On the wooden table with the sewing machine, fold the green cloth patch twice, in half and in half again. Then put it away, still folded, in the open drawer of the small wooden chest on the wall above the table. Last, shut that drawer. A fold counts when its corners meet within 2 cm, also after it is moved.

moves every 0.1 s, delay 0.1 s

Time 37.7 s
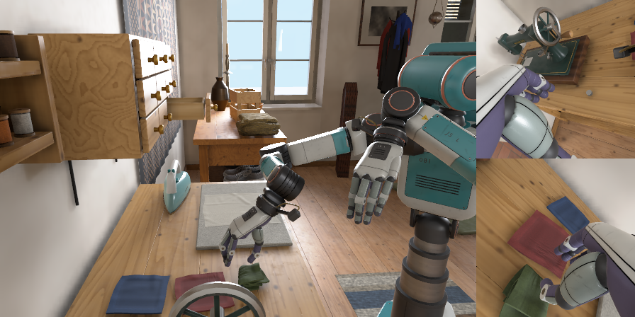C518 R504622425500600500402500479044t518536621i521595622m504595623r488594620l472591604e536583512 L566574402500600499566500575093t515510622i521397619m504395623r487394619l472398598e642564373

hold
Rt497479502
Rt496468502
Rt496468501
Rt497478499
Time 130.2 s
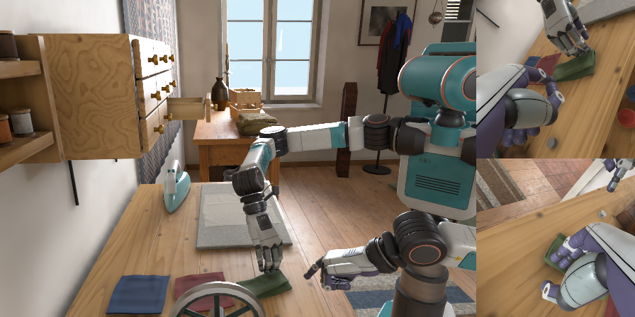C518 R521633438498599514544514411030t515535622i521580623m504580623r488581620l472582606e535572527 L550617388484599501585514449000t533422594i529390616m505471574r492474569l481472564e660583367

R503509498
R502505499
hold
R502503500
hold
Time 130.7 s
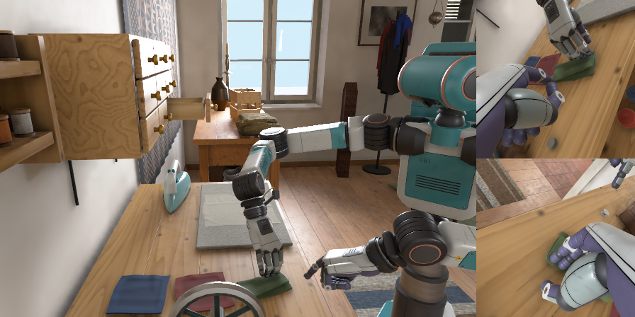C518 R521634437498599514544513411029t515535622i521579623m504578622r488580620l472582606e535573527 L550617388484599501585514449000t533422594i529390616m505471574r492474569l481472564e660583367

hold
R502496501
R500488500
R495486497
R489488494
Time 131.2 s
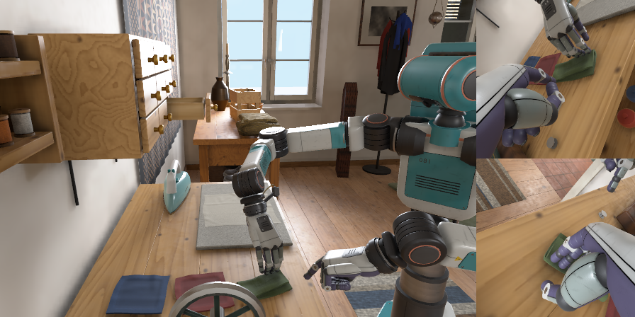C518 R520631437498599514544514411030t515535622i521580623m504580622r488581620l472582606e535572527 L550618388484599501585514449000t533422594i529390616m505471574r492474569l481472564e660583367

R480493489
R472497485
R470499484
R473500485
R481503489
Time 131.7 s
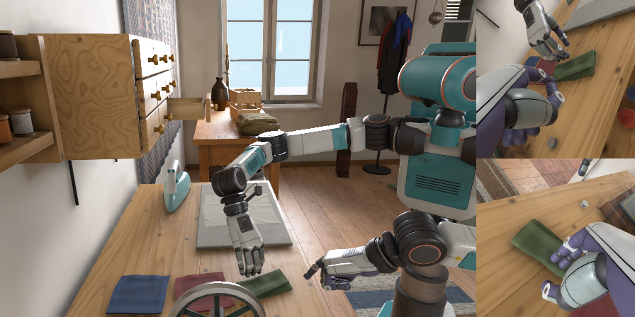C518 R507629430498599514544514411030t515535622i521580623m504580623r488581620l472582606e534573516 L550617388484599501585514449000t533422594i529390616m505471574r492474569l481472564e660583367

R490507493
R496509497e500503488
R500511499e501504493
R502510500e501505495
R502510500
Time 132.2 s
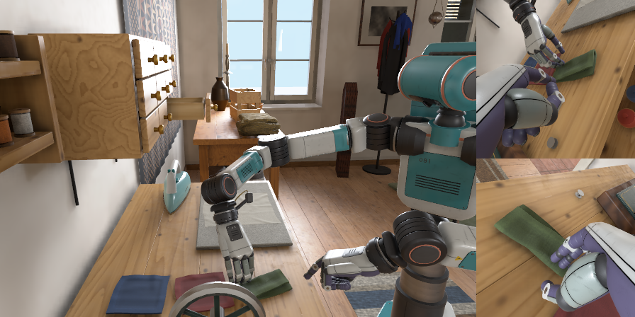C518 R502633427498599514544514411030t515535622i521580623m504580623r488581620l472582606e533574509 L550617388484599501585514449000t533422594i529390616m505471574r492474569l481472564e660583367

R502506500500500500500
hold
hold
hold
hold
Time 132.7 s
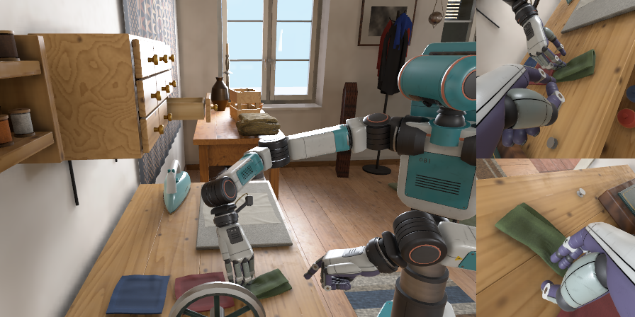C518 R502634427498599514544513411029t515535622i521580623m504579622r488581620l472582606e534575508 L550617388484599501585514449000t533422594i529390616m505471574r492474569l481472564e660583367

R502493502499503500500t500485500i500494500m500495501r500493500l500495501 L494501494
R503484502498507500500t500482500i500497500m499498501r500496500l500499500 L487501489
R505482500498511500500t500481500i500502500m499503501r500502500l500503499 L485500487
R507485498498513501500t500486500i500509500m500509500r500509500l500508498 L485499486
R507490498498516501500t500488500i500511500m500511500r500512500l500508498 L487500487
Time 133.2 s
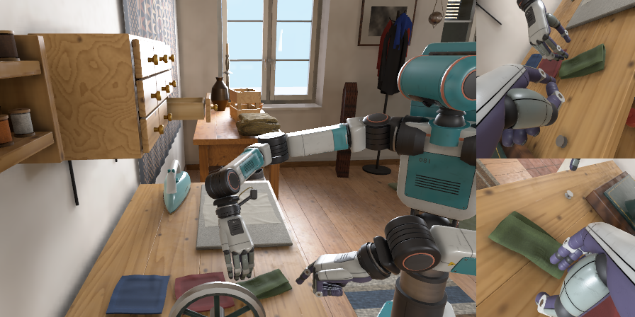C518 R503628427500599511530510405051t515514622i521580623m504581623r488581620l472584606e533572515 L543617383484599502585514449000t533422594i529390616m505471574r492474569l481472564e653582370

R507494498499518501500l500506498 L491501492
R508496498499518501500i500504500 L496501496
R508495498498518501500
R509496498499519501500 L502500500
R509497498499519501500
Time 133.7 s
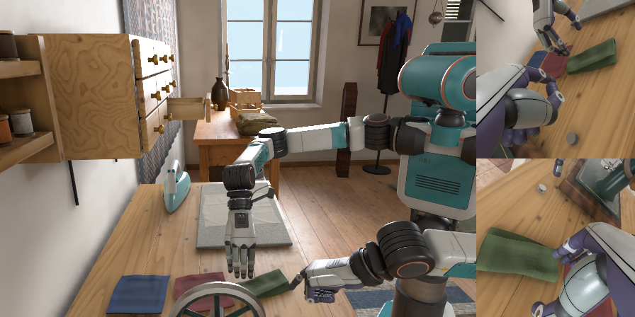C518 R506625426501600508495508400066t515507622i521588623m504588623r488589620l472589604e534570522 L540618380484599501585514449000t533422594i529390616m505471574r492474569l481472564e649582372

R510496497499519501500e500495505
R510496497499519501500
R509496497499519501500
R510497497499519500500
R510497497498519500500
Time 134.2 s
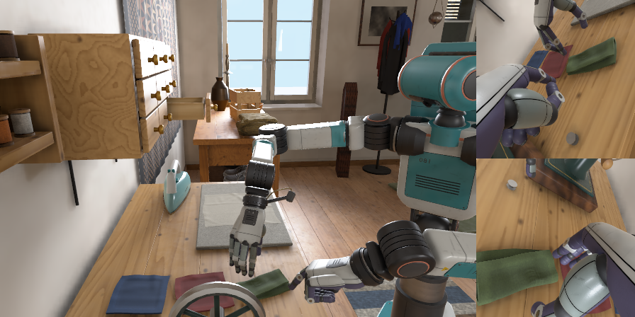C518 R510623424502600505460506409066t515507622i521588623m504588623r488589620l472589604e534568525 L540618380484599501585514449000t533422594i529390616m505471574r492474569l481472564e649582372

R510497497498518501500
R509496498499518501500
R510496497499519501500
R510497497499519501500
R509497497499519501500
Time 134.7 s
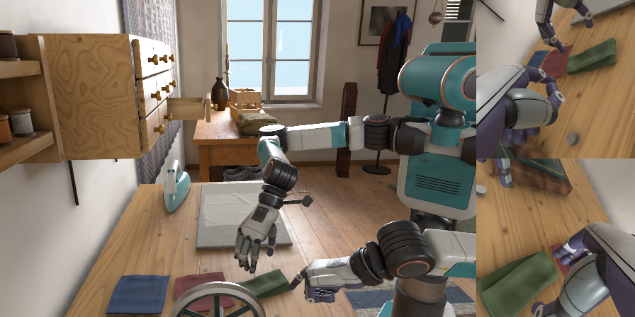C518 R515621422501600502430502428066t515507622i521588623m504588623r488589620l472589604e534569522 L540618380484599501585514449000t533422594i529390616m505471574r492474569l481472564e649582372

R509497497499519501500
R510497497499518501500e499501488
R510496497499518500500e499501487
R509496497499517501500e499501487
R506499498500511501500
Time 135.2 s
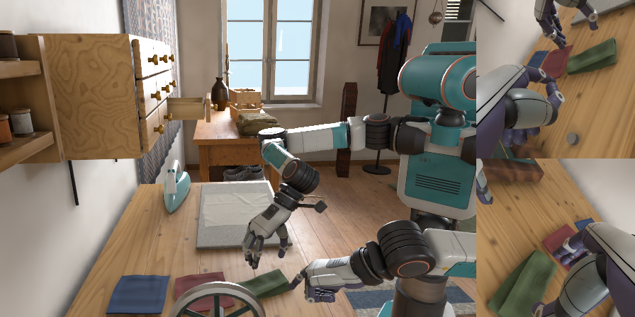C518 R519619421500600499411500454066t515507622i521588623m504588623r488589620l472589604e533570516 L540617380484599501585514449000t533422594i529390616m505471574r492474569l481472564e649581372

hold
hold
hold
R499512499500499500500
R496524498
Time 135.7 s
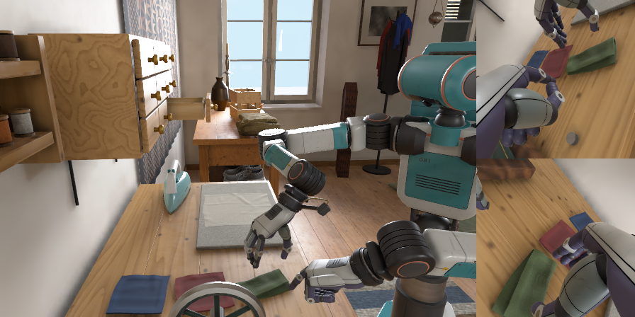C518 R519620420499600499409499460066t515507622i521588623m504588623r488589620l472589604e533571513 L540617380484599501585514449000t533422594i529390616m505471574r492474569l481472564e649582372

R496528498500498500500
R497525498500498500500
R498521499
R499517500
R501514500
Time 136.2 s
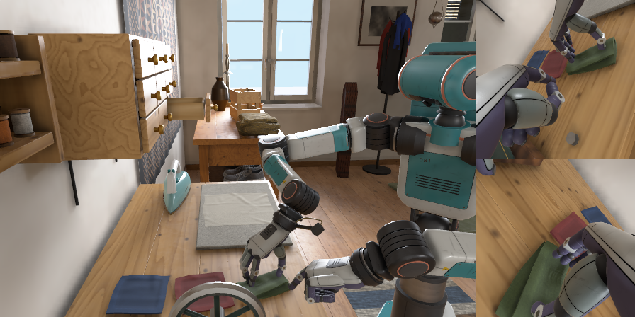C518 R516632420500600500409500458066t515507622i521588623m504588623r488589620l472589604e534575512 L540618380484599501585514449000t533422594i529390616m505471574r492474569l481472564e649582372

R502513500
R502508500
hold
Rm501501500
hold
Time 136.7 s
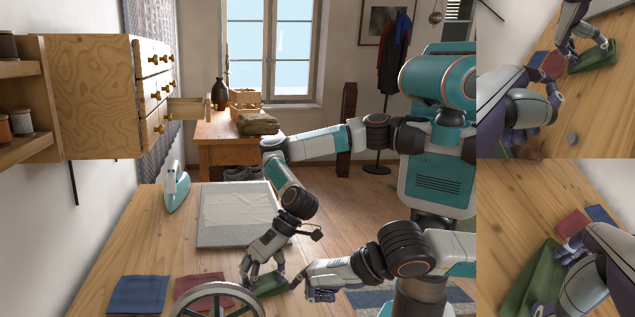C518 R516635420500600499409499458067t515507622i521589623m504588623r488589620l472589604e534577512 L540617380484599501585514449000t533422594i529390616m505471574r492474569l481472564e649582372

Rt501507500m500493500r500493500l500494502
Rt503522500i501486501m500491501r499487500l499492502
Rt503527499i502490501m499494502r498489501l500492502
Ri501490501m500494502r499491501l501493501
Rt502515498i500492500m500492501r500491500
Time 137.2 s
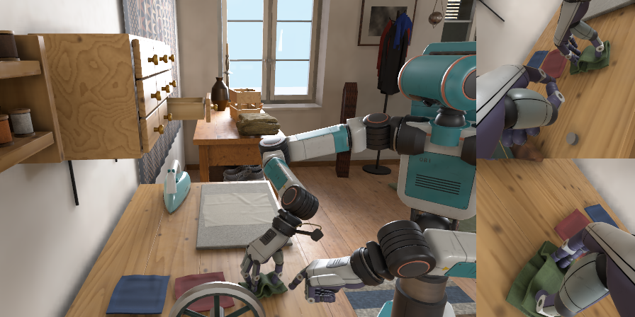C518 R516635419499600499409499458037t517528622i522580624m504582625r486577621l472580607e534577512 L540618380484599501585514449000t533422594i529390616m505471574r492474569l481472564e649582372

R502506501i500492500m500491500r501490499l501496501
Rt501503500i500491500m500490500r501490499l501496501
R503506501t500499501i500492499m500490499r501493499l501498501
Ri499491499m500490499l500501500
Ri499492499m500490498
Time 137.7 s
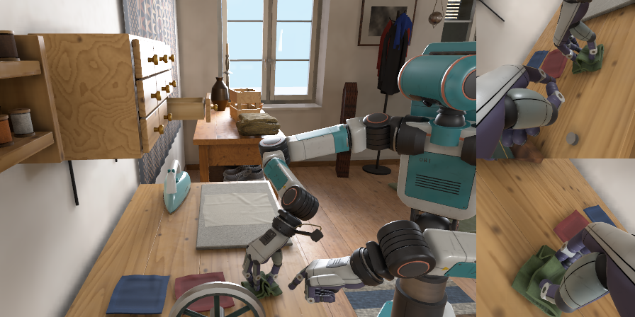C518 R516635419498600499409498458020t518534621i521569623m504570624r488564619l473576607e534577512 L540618380484599501585514449000t533422594i529390616m505471574r492474569l481472564e649582372

Rm500491499
Ri500494499
Ri500496499
hold
Ri500497500
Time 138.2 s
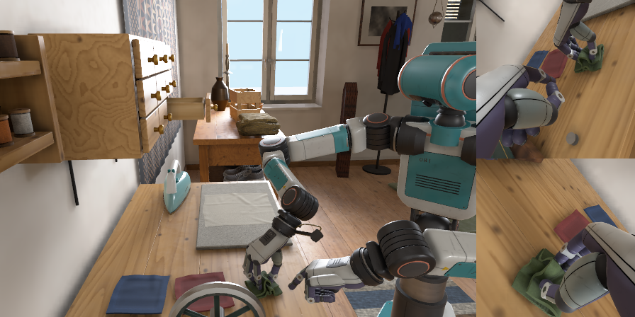C518 R516635419499600499409498458014t518535621i521563623m504563623r488564619l473577607e534577512 L540617380484599501585514449000t533422594i529390616m505471574r492474569l481472564e649582372

R503504501501500498500i500496499
R504497501503500495500i500497500
R504490502504500492500i500499500
R504484501504500491500i500499500e497487499
R503481501504500491500e498489498
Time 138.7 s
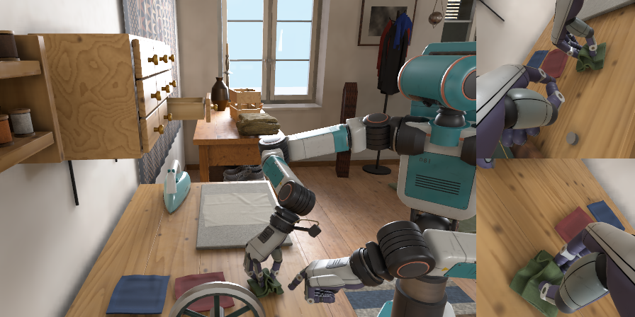C518 R517631420509600504410510458015t518532622i521562623m504562623r488564619l473577607e533574511 L540618380484599501585514449000t533422594i529390616m505471574r492474569l481472564e649582372

R503482501504500492500e499492498
R503486501503499493500
R502492500502500496500
R502498500501500499500
hold
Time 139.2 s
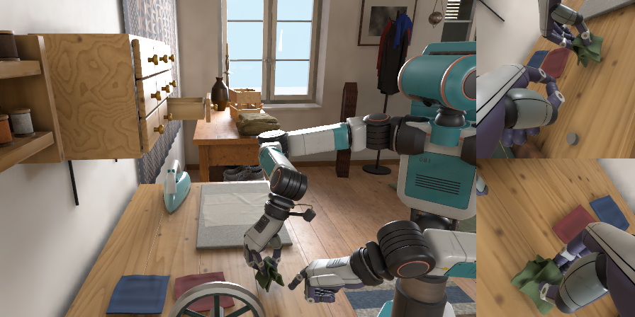C518 R518625420519598508411521458015t518532622i521562623m504562623r488564619l473577607e533571510 L540618380484599501585514449000t533422594i529390616m505471574r492474569l481472564e649581372

hold
hold
hold
hold
hold
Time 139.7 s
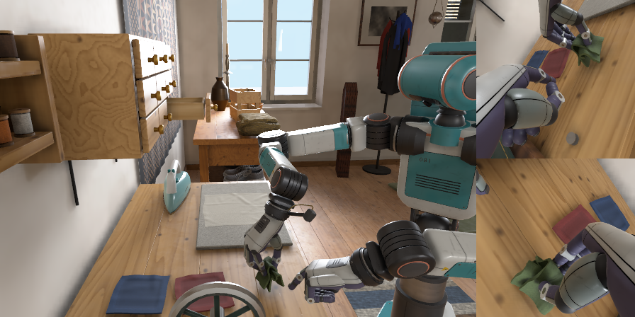C518 R518625420519598508412520458015t518532622i521562623m504562623r488564619l473577607e533571510 L540618380484599501585514449000t533422594i529390616m505471574r492474569l481472564e649581372

R502505500497500507500
R503509501493500514500
R505511502492501517500
R506510502493500515500
R507511502496500508500
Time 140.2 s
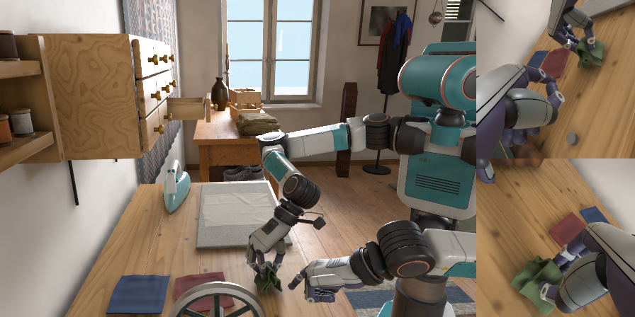C518 R519629421496600498410496457014t518532622i521562623m504562623r488564619l473577607e534575514 L540618380484599501585514449000t533422594i529390616m505471574r492474569l481472564e649581372

R508511503499500501500
R507511502501500498500
R505511501502500497500
R502510500502500497500
R500509500501500497500
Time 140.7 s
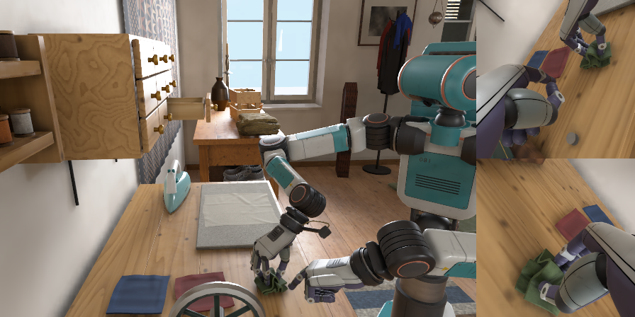C518 R521635421498600499409498458014t518532622i521562623m504561623r488564619l473577607e534577514 L540617380484599501585514449000t533422594i529390616m505471574r492474569l481472564e649581372

R501508500
hold
hold
hold
hold
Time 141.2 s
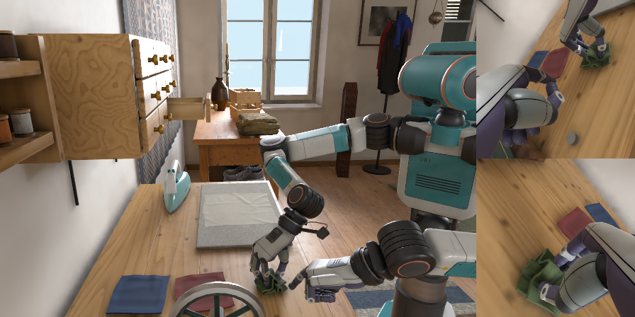C518 R520635421499600499409499458014t518532622i521561622m504560623r488563619l473577607e534577514 L540617380484599501585514449000t533422594i529390616m505471574r492474569l481472564e649581372

R504503501500500501500
R506500502499500503500
R508499503499500503500
R509498504499500502500
R510499505e500497507
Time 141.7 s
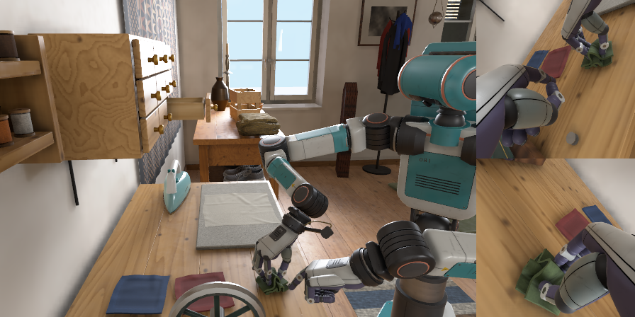C518 R522634422495600497410495458014t518533622i521562623m504562623r488563619l473577607e534577515 L540618380484599501585514449000t533422594i529390616m505471574r492474569l481472564e649582372

R510501505e500497506
R507501502
hold
hold
R500494499500500501500
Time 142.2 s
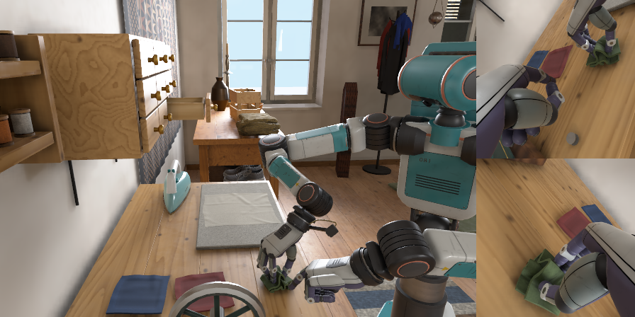C518 R525634424495600497410494458014t518532622i521562623m504562623r488563619l473577607e534577516 L540618380484599501585514449000t533422594i529390616m505471574r492474569l481472564e649582372

R499488499499500502500
R499485499499500502500
R498487499500500502500
R499492499
hold
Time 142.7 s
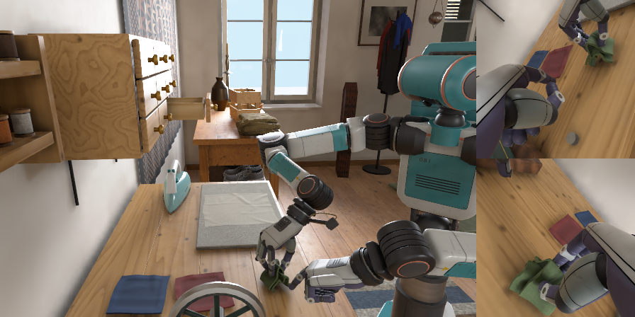C518 R523628423492600496410491458014t518532622i521562623m504562623r488563619l473577607e534575516 L540618380484599501585514449000t533422594i529390616m505471574r492474569l481472564e649582372

hold
hold
R501499500503500493500
R501497500506500486500
R502496499508500483500
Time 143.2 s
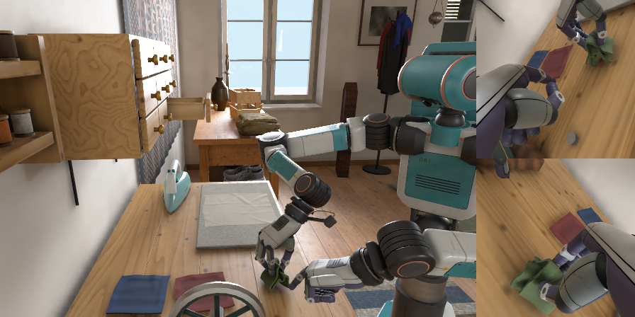C518 R524627423503600501409503458014t518532622i521562623m504561623r488563619l473577607e534573515 L540618380484599501585514449000t533422594i529390616m505471574r492474569l481472564e649582372

R502496500508500483500
R502495500508500483500
R502497500508500483500
R502497500508500483500
R503498501508500484500e499497488
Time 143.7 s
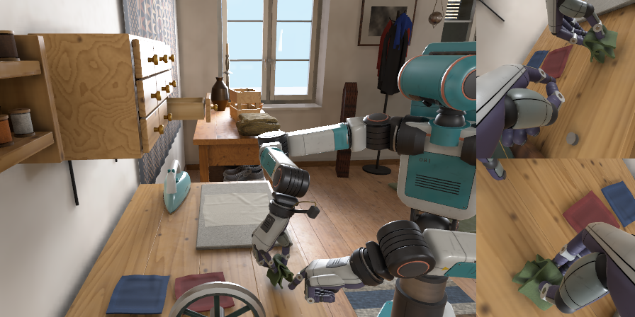C518 R525625424535592516416539461014t518532622i521562623m504561623r488563619l473577607e533571509 L540618380484599501585514449000t533422594i529390616m505471574r492474569l481472564e649582372

R503499501508499484500
R503499500508500483500
R503499500508500483500
R503501501508500484500
R501502500508500485500
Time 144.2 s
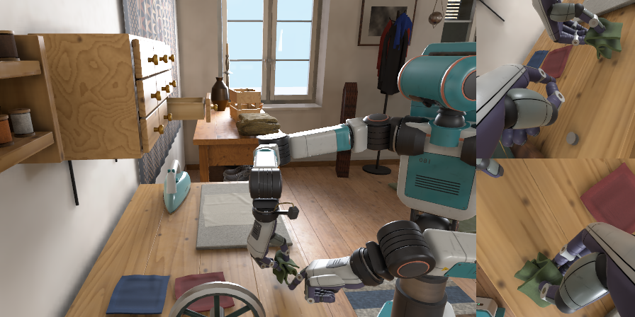C518 R527624424560575528432566468014t518532622i521562623m504561623r488563619l473577607e533571501 L540618380484599501585514449000t533422594i529390616m505471574r492474569l481472564e649582372

R499504499507500486500
R494509497504500492500
R489513495
R487513493498500505500
R487512493495500511500
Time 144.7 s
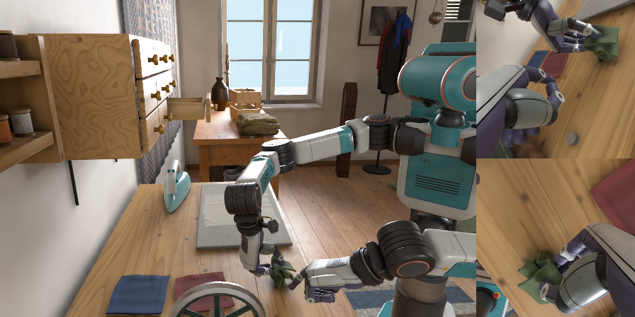C518 R523628423571563533443578473014t518532622i521562623m504561623r488563619l473577607e535574491 L540618380484599501585514449000t533422594i529390616m505471574r492474569l481472564e649582372

R489510495493500515500
R491507496492500517500
R495505497492500517500e497498519
R499503499492500517500
R501502499491500517500
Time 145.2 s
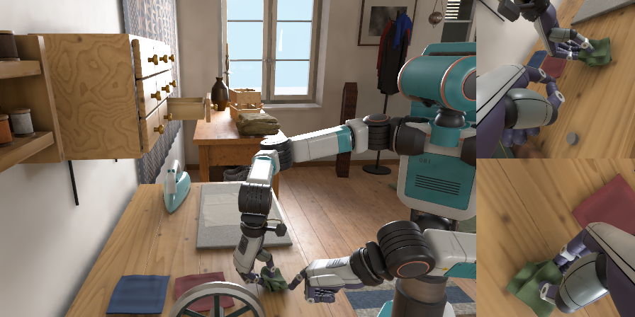C518 R516633420546586522422551463014t518532622i521561623m504561623r488563619l473577607e534573499 L540618380484599501585514449000t533422594i529390616m505471574r492474569l481472564e649582372

R501502500492500517500
R501503500492500517500
R501503500492500516500
R501502500495500509500
R501502500499500503500
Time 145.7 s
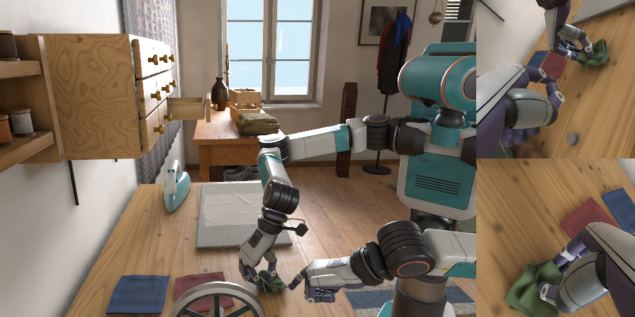C518 R515634419520597509412522458015t518532622i521561623m504561623r488563619l473577607e533574508 L540617380484599501585514449000t533422594i529390616m505471574r492474569l481472564e649582372

R501502500
hold
Ri500506501m500506499r500507500l500507498
Rm501506499r500510501l501508498
Ri499510501m501509501r501513502l500509498
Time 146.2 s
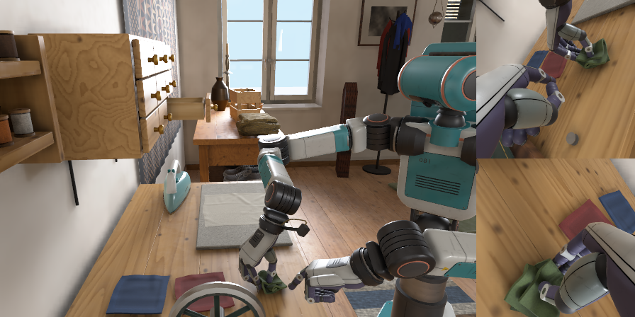C518 R515634419520598509412522458018t518532622i521564623m504564623r488567619l473581607e533574508 L540618380484599501585514449000t533422594i529390616m505471574r492474569l481472564e649582372

Ri499510501m500511502r500513501l499508498
Ri500510500m500511501r500514501
Ri500510500m500510500r500512500
Ri500510500m500510500r500511499
Ri500510499m500511500r499508498
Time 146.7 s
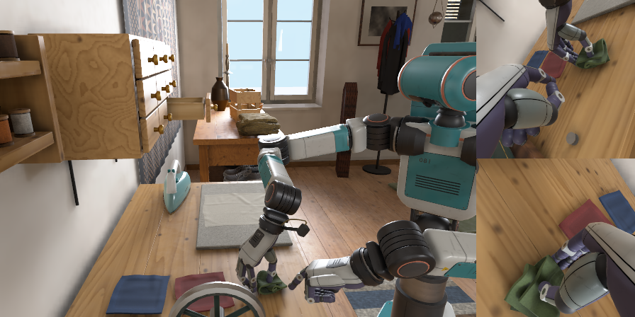C518 R515634419520598509412522458035t518532622i521581624m504581624r488589621l472590604e533574507 L540618380484599501585514449000t533422594i529390616m505471574r492474569l481472564e649582372

Ri500510499m500511499
Ri501510498m500510499
Rm500509498r500501500
Rm499507499
Rm499506499
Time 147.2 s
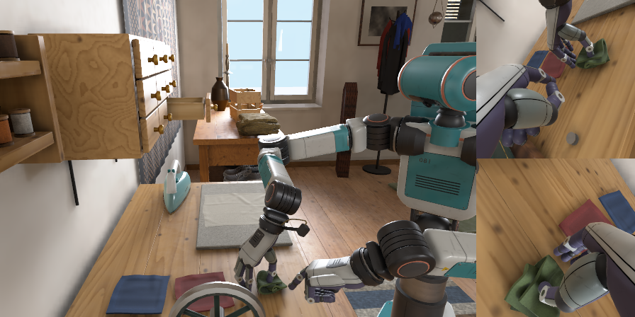C518 R515634419520598509412522458049t518531622i521594622m504596622r487594619l472590604e533574507 L540618380484599501585514449000t533422594i529390616m505471574r492474569l481472564e649582372

R502500501t501503500m500501500
R502494501499500502500t501504499m500498501
R502488501498501505500
R503484500497501506500
R503483500497500506500t500502499m500499500
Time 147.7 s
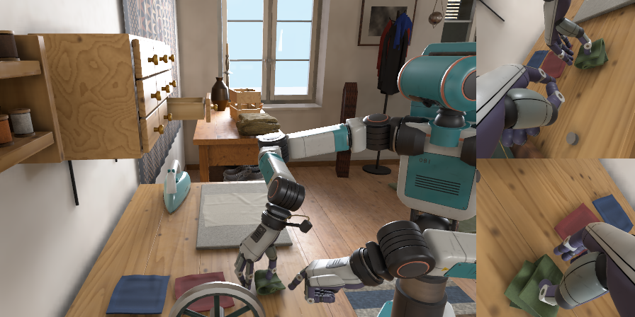C518 R515629419514599506410515458045t519535621i521594622m504596623r487594619l472590604e533573509 L540618380484599501585514449000t533422594i529390616m505471574r492474569l481472564e649582372

R502483501497500506500
R502484501498500506500
R502490500
hold
hold
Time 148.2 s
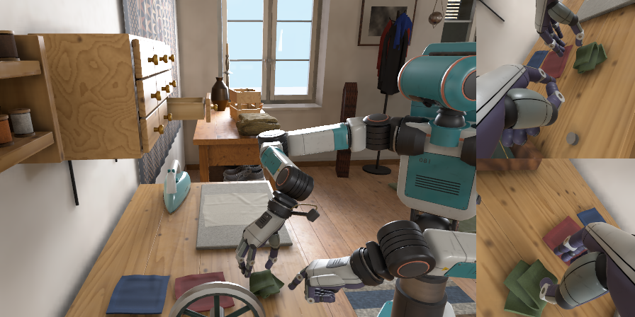C518 R515623419506600503410507458043t519536621i521594622m504595623r487594619l472590604e533571511 L540618380484599501585514449000t533422594i529390616m505471574r492474569l481472564e649582372

hold
R508504499497501507500e501502505
R514507497494501514500e501505505
R516508497493502516500
R515509497493502515500
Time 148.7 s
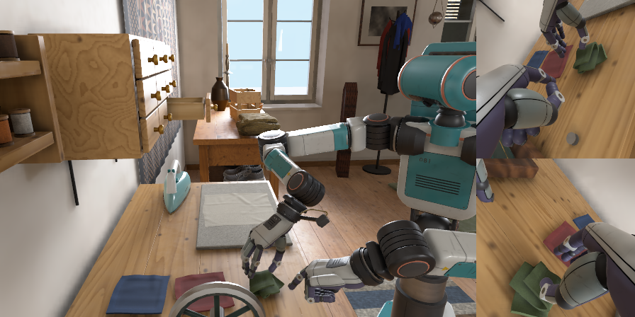C518 R519625418490599496409489460044t519536621i521594622m504595623r487594619l472590604e533573511 L540618380484599501585514449000t533422594i529390616m505471574r492474569l481472564e649582372

R515509496493502515500
R515509497494502515500
R513509497494502515500
R511510497494502514500
R508512498496501510500
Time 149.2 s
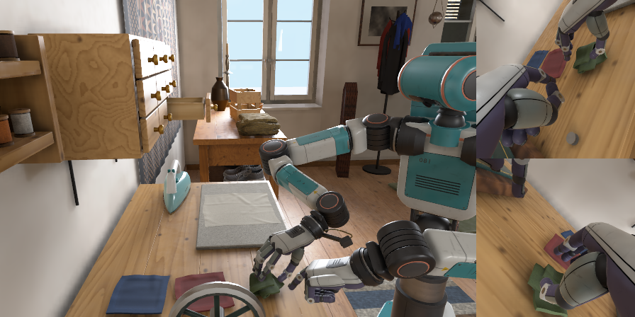C518 R524630416462591485415459466044t519536621i521594622m504595623r487594619l472590604e535582507 L540618380484599501585514449000t533422594i529390616m505471574r492474569l481472564e649582372

R504514498498500505500
R501514498499500503500e502505501
R501513499499500503500e501503501
R501508500
R501503500
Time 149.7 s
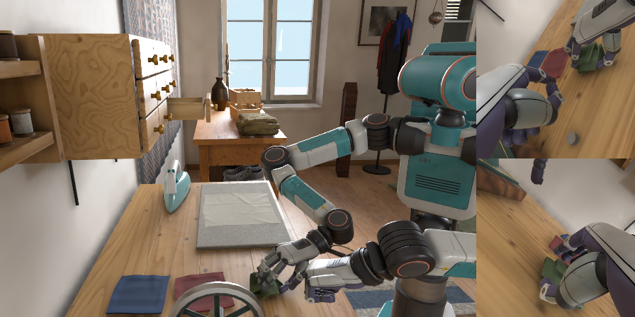C518 R525636415456588483418453467043t519537620i521594622m504595623r487594619l472590604e536585505 L540618380484599501585514449000t533422594i529390616m505471574r492474569l481472564e649582372

Rt500499499
hold
hold
hold
R498499498
